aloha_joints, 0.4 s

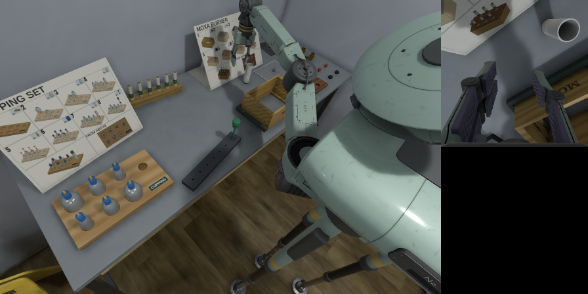R joints 56 105 -84 46 -83 105 -154, 789 -350 988, 0 0 -100, -56 -83 0, 46. Torso joints 617. Base. Camera 168 458 1610, 38 -49 -79, -68 -72 11
[0.969, 1.840, -1.461, 0.797, -1.453, 1.834, -2.690, 0.38, 0.617, 0.000, 0.000, 0.000]

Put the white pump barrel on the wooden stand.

[0.970, 1.840, -1.460, 0.797, -1.453, 1.834, -2.690, 0.38, 0.617, -0.002, -0.066, 0.007]
